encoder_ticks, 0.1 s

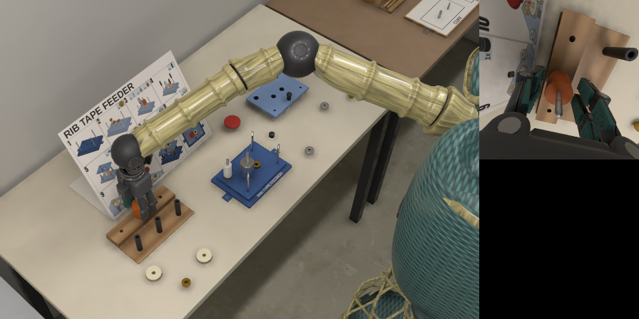R joints 108 -7 58 61 -57 -71 -20, 842 240 66, 0 0 -100, -97 23 0, 56. Torso joints 570. Base. Camera 154 985 1486, 28 -56 -78, -89 -46 0
3273,1972,2706,2745,1405,1243,1824,56,570,0,0,2048

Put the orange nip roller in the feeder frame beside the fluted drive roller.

3273,1971,2705,2744,1406,1243,1828,24,570,0,0,2048
